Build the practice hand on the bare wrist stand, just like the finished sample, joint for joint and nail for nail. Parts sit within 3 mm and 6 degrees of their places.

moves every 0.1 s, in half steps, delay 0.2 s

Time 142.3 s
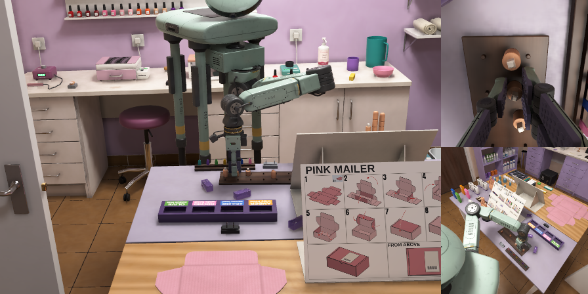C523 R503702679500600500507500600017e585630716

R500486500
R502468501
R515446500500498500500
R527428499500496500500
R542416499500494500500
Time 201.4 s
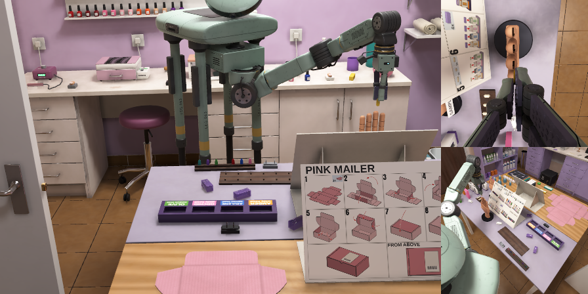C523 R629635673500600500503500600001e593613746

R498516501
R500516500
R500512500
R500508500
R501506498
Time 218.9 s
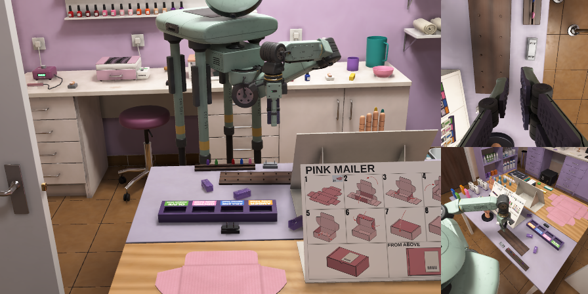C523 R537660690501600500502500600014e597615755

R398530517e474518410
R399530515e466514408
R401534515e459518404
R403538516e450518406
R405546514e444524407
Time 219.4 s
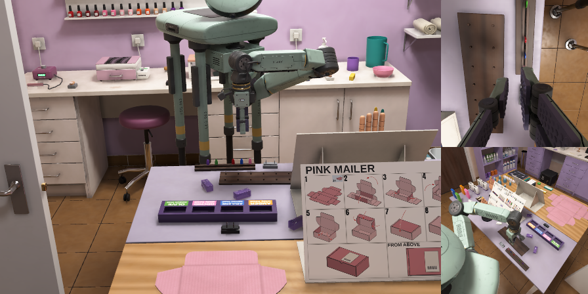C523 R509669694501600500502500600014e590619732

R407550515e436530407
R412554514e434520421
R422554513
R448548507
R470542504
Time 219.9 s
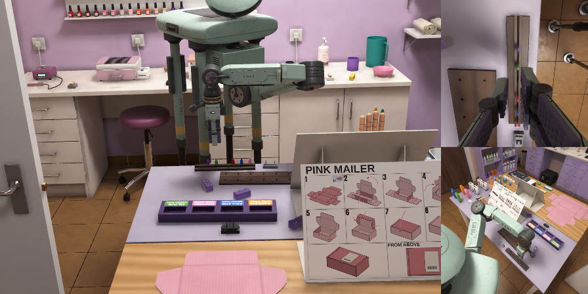C523 R484682699501600500502500600014e573624706

R487530501
R498518499
R502508499
hold
hold
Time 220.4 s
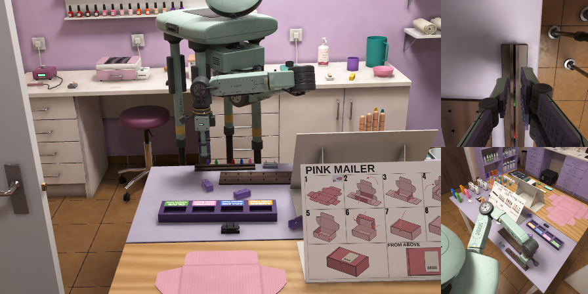C523 R476691700500600500502500600014e566626700

R498500499
hold
R500500500
R500502500
R500510500
R500520500
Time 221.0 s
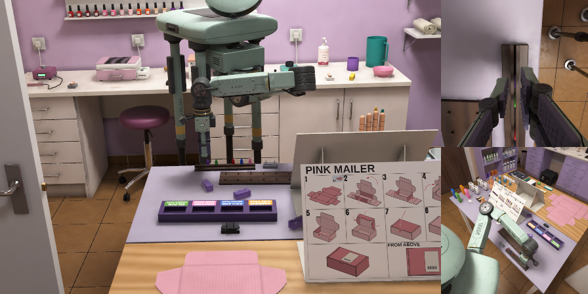C523 R476692700500600500502500600014e566626700

R500524500
R500524500
R500520500
R500514500
R500508500
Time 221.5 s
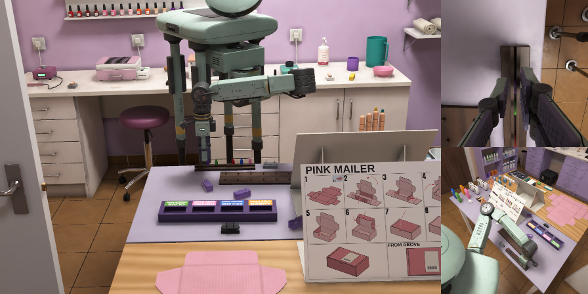C523 R476697700500600500502500600014e566628699

hold
hold
R500500500
hold
hold
R500500500500500500486
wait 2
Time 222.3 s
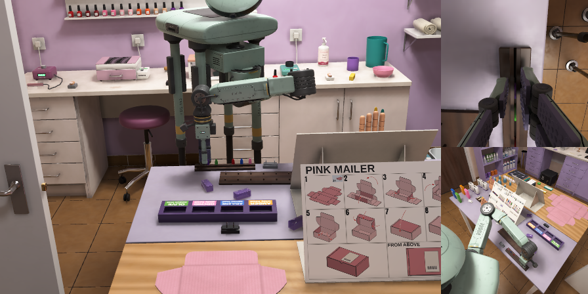C523 R476699700500600500502500600014e566629699

hold
hold
hold
hold
hold
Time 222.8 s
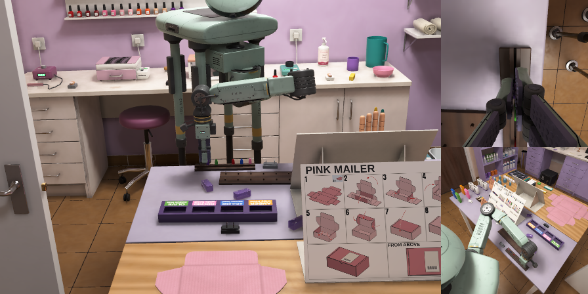C523 R476699700500600500502500600001e566629699

hold
hold
R500486500
R502468501
R511448499
R522432495
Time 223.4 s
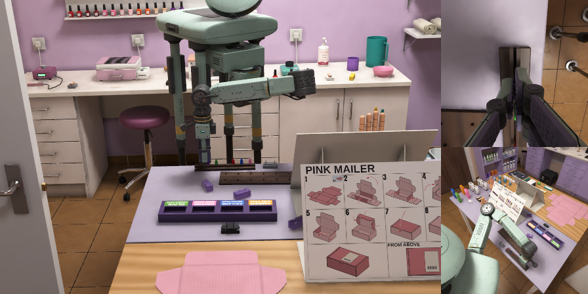C523 R476698700500600500502500600001e566628699

R541424494
R562420492
R573424488
R578432487
R587442486
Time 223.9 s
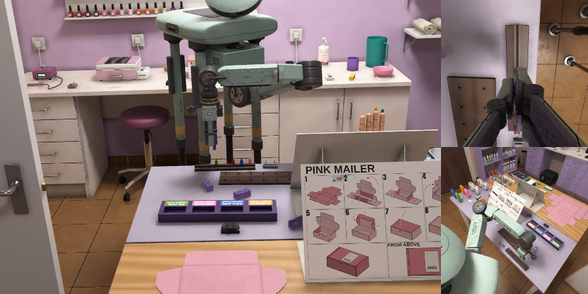C523 R485679698499600500502500600001e575623708

R595452486
R599462485e553508574
R602470483e548500583
R604472484e541490589
R603474486e533490585
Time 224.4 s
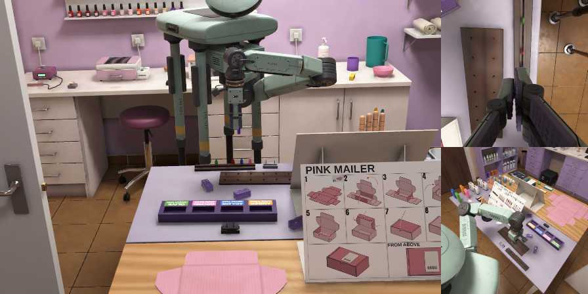C523 R509664695499600500502500600001e590626727

R604472484e525484585
R602474483e517484577
R604474484e512494563
R604474484e507486562
R602474483e503486550
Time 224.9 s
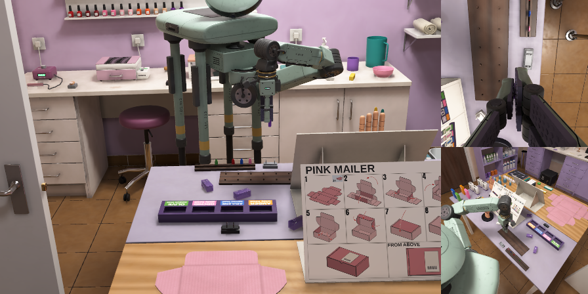C523 R536656690499600500502500600001e599623749

R604472484e503494536
R601476485e497482536
R604476484e494480530
R604472484e498494514
R604474482e500502500
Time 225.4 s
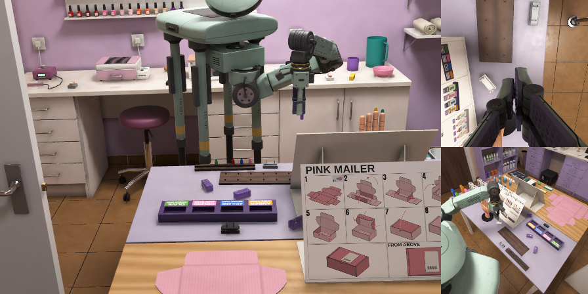C523 R565649686499600500502500600001e600620762

R602474481e500500494
R602474483e497494489
R604474484e487474493
R604474484e483470485
R598474482499502498500
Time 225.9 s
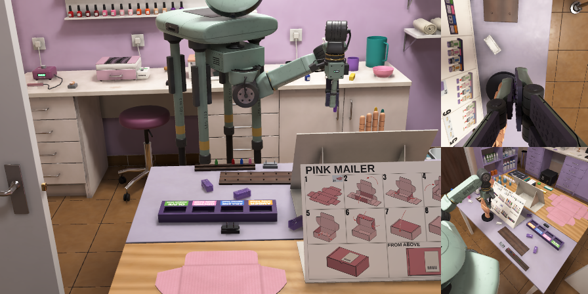C523 R593641682499600500502500600001e600619763

R585480483
R570490487
R546500491
R522506493
R505512497
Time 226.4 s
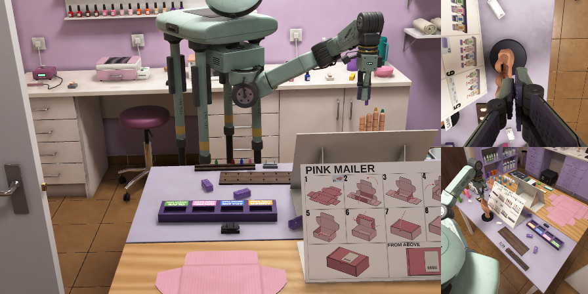C523 R617636678499600500503500600001e597615756

R501510498
R500506500
hold
hold
hold
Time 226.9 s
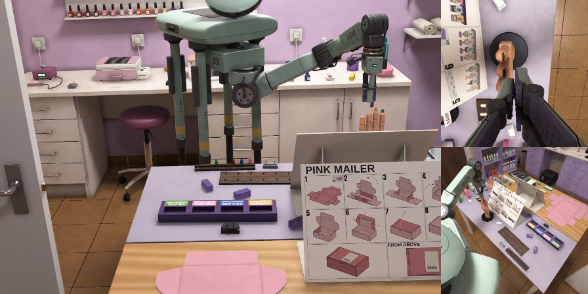C523 R620637677500600500503500600001e597616755

R494500492500498500500
R489502487
R486502484
R488504484
R492510490
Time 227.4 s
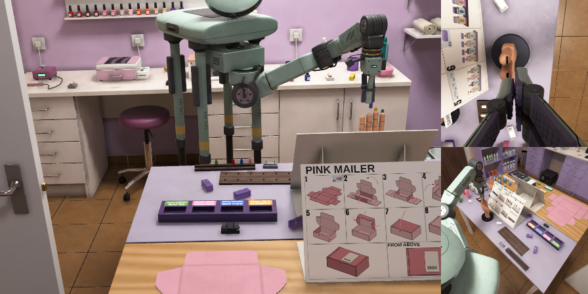C523 R619638676500600500502500600001e597616754

R497516497
R500514500
R502510501
R500508500
R501508498
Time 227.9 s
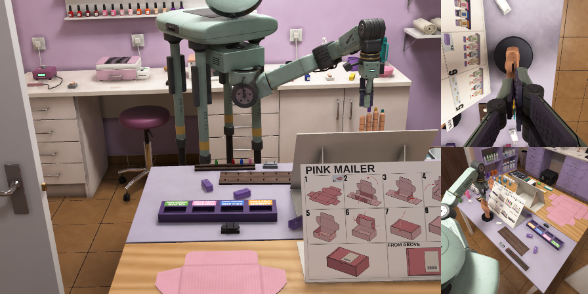C523 R617640674500600500502500600001e597617753

R501506498
R499506496
R499506498
R500506500
R500506500
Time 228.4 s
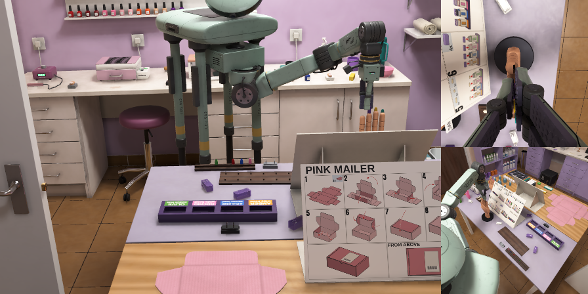C523 R617642673500600500502500600001e598618753

R500508500
R500508500
R499506502
hold
R500500500
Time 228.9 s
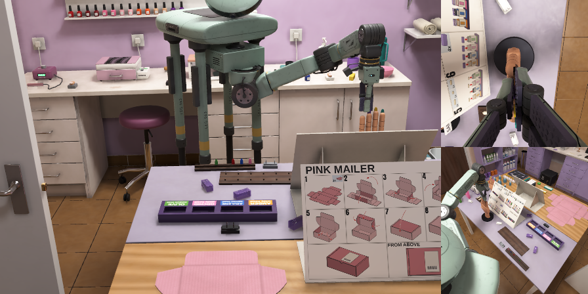C523 R617645673500600500502500600001e598619754

hold
hold
R500498500500500500510
R500498500500500500508
R500498500
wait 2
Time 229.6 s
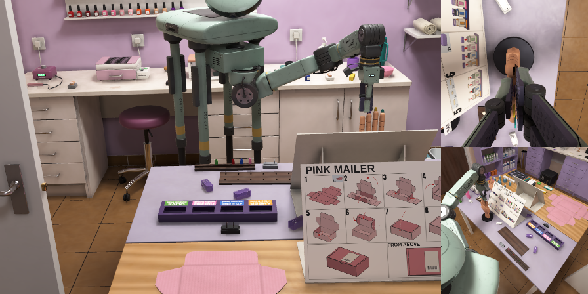C523 R617644673500600500502500600007e598619754

hold
hold
hold
R500486500
R498474501
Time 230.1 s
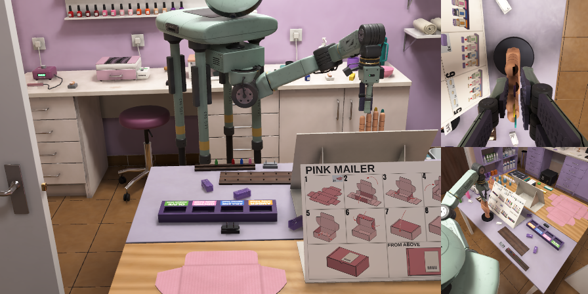C523 R617644673500600500502500600014e598619754

R489474503
R476484506
R456502511
R436520516
R420532522
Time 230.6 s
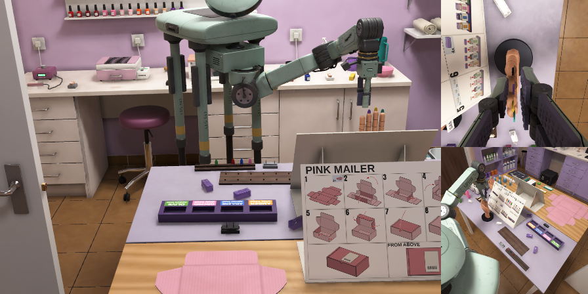C523 R615640674500600500502500600014e597617754

R409538524
R407538523
R405538523
R405538523
R407540523
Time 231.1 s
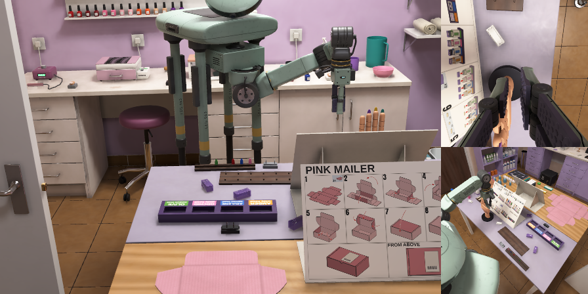C523 R593648679501600499502501600014e600619764

R407540523
R405540525e499496504
R407538525
R407538523
R408538521
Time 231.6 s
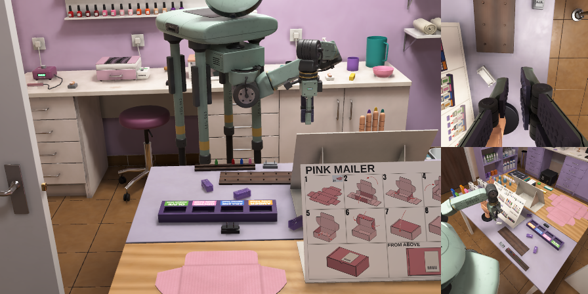C523 R569657685501600499502500600014e600620767

R405542523
R409542524e503520455
R409546524e502524445
R410552522e496514443
R416554521e497526433
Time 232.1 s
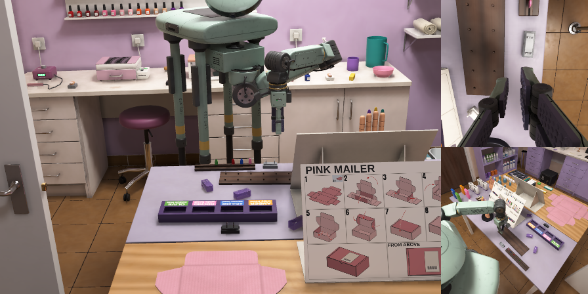C523 R541669693501600500502500600014e600620761

R423556519e494528430
R432556515e487512439
R451550512
R473540507
R491530502
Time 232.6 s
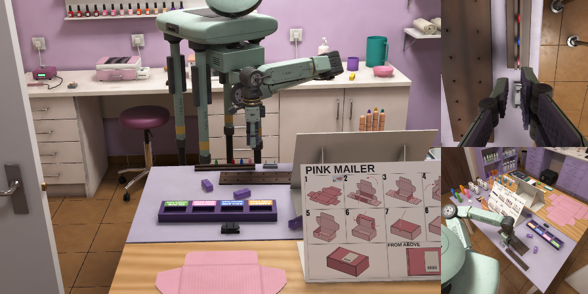C523 R519684698501600500502500600014e597624743

R498518499
R500508500
hold
hold
hold
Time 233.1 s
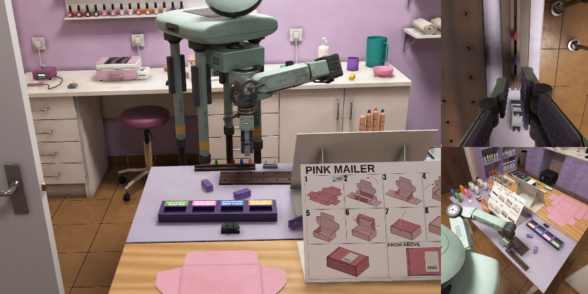C523 R516692699500600500502500600014e597625739

R500510500
R500520500
R499526502
R501526502
R500520500
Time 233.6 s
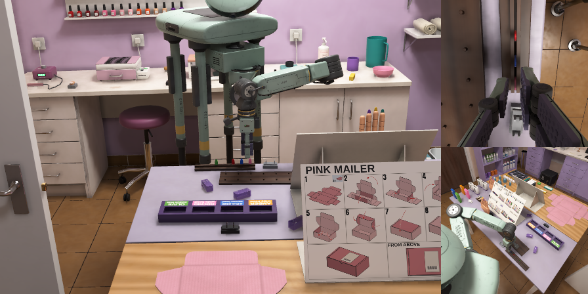C523 R516695699500600500502500600014e597626739

R501512498
R500506500
hold
R500502500
hold
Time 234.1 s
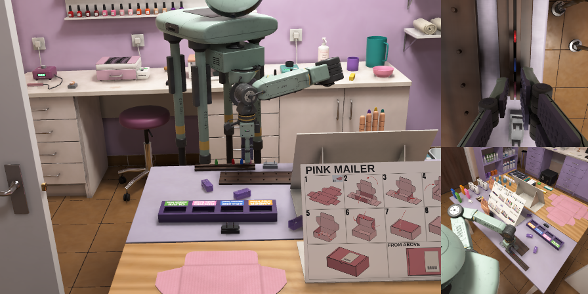C523 R516699699500600500502500600014e597628738

hold
hold
R500500500500500500486
hold
hold
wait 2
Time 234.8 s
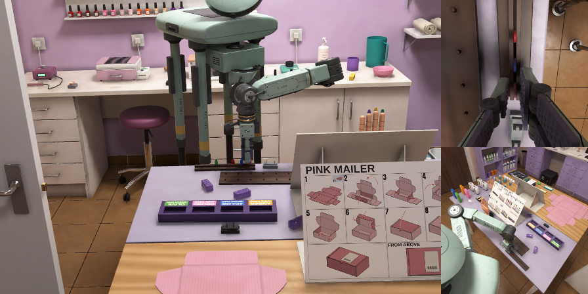C523 R516699699500600500502500600009e597628738

hold
hold
hold
hold
hold
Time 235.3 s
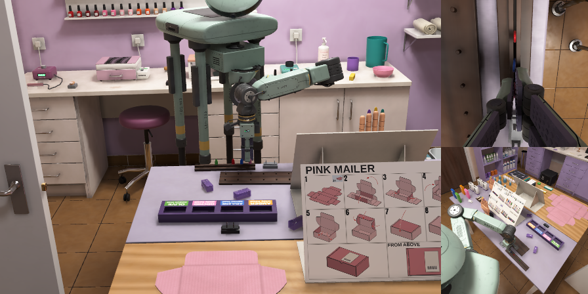C523 R516699699500600500502500600001e597628738

R500484500
R502466501
R511444499
R524428494
R544420491
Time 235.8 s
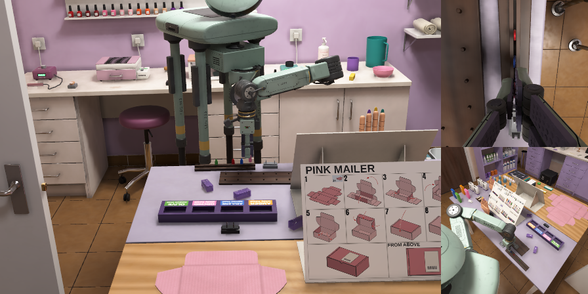C523 R516694699500600499502501600001e597627739

R562416485
R573420482
R581426482
R589436482
R592448481
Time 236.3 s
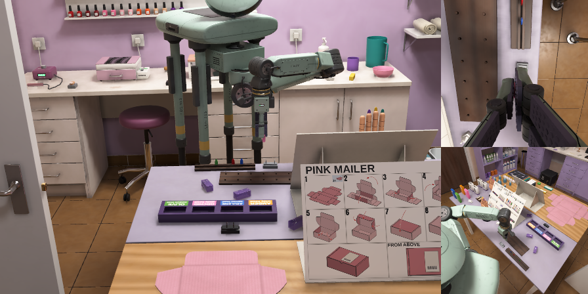C523 R531672696499600499502501600001e600624752

R599456478
R599460476e496478540
R604462476e492472537
R601462479e497490520
R601464477e498498506
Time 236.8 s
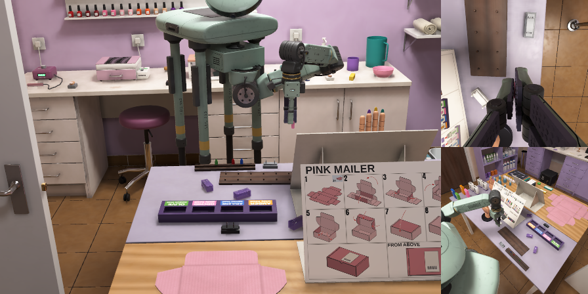C523 R558658690499600500502500600001e602624763

R603462478501500498500e492480506
R605462478e486464507
R601462477e489474495
R601464477e492488481
R601466477
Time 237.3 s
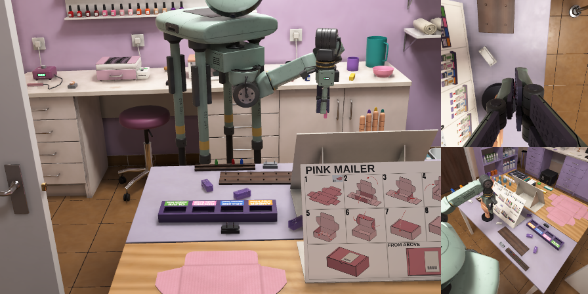C523 R585647684499600500502500600001e600619767

R597464478
R590468480
R571480483
R549492488
R524504494
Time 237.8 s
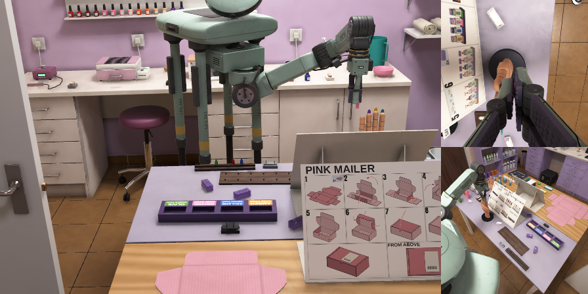C523 R611638678498600500502500600001e598617759

R507512498
R501512498
hold
hold
R500500500
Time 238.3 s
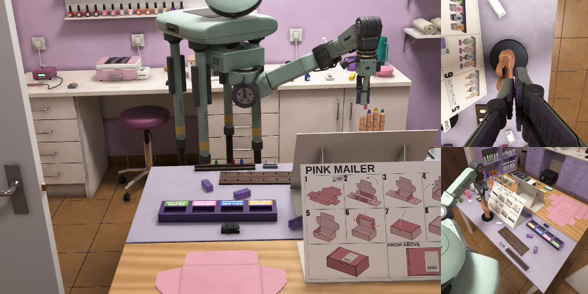C523 R615639677500600500502500600001e598617757

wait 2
R494502492
R487502486
R484504483
R488504484
R492510490
R497516497
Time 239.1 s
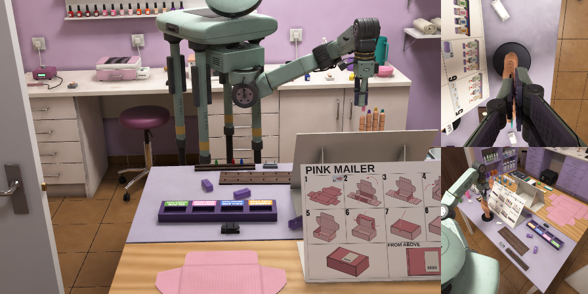C523 R613640674500600500502500600001e597617755

R500516500
R502512501
R500508500
R501506498
R501506498
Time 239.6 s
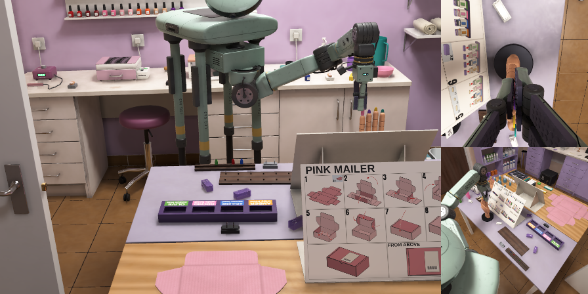C523 R612643673500600500502500600001e598619755

R501506498
R501506498
R501506498
R500508500
R499508502
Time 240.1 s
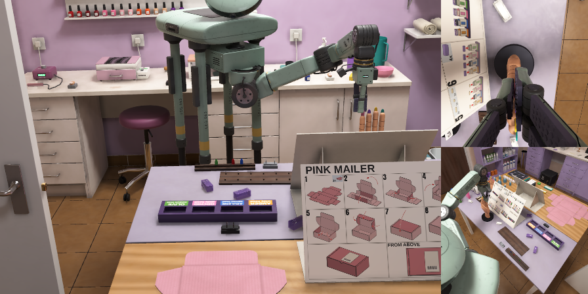C523 R612645673500600500502500600001e599620755

R499506502
R499506502
hold
hold
hold
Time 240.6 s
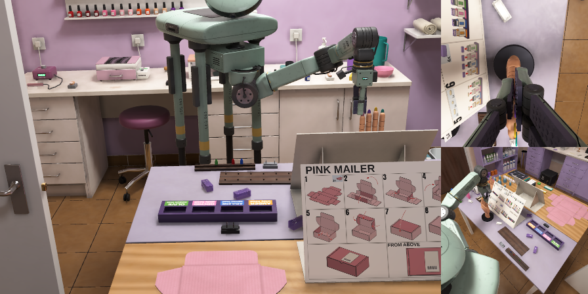C523 R612647673500600500502500600001e599620755

R500498500500500500510
R500498500500500500508
R500498500
hold
hold
R500486500
